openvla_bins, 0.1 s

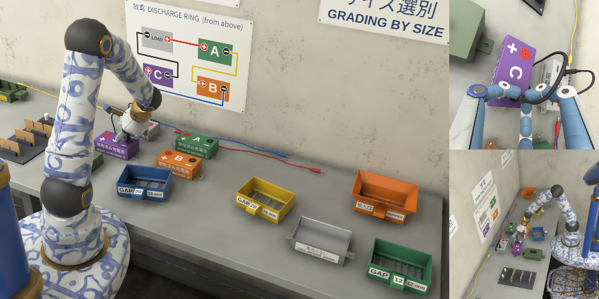R -317 -48 1475, -42 38 83, 59 -58 56, 5, tips 0 -14 132, 7 6 129, -5 7 128. Base. Camera 1690, 6 -84 -54

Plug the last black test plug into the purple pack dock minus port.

128 129 129 128 128 128 12 128 128 128 128 128 128 128 128 128 128 128 128
